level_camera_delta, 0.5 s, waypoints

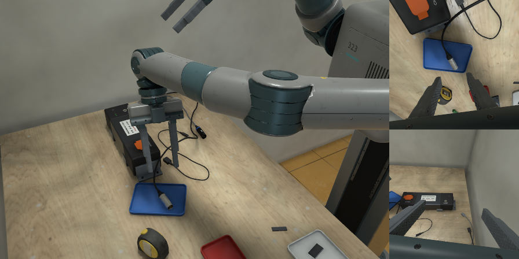R -73 343 1038, -70 65 -28, -35 3 94, 128. L -78 569 603, 10 93 -36, 96 0 27, 56. Camera 696, 0 60 80, 100 -1 0

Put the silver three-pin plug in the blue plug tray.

done
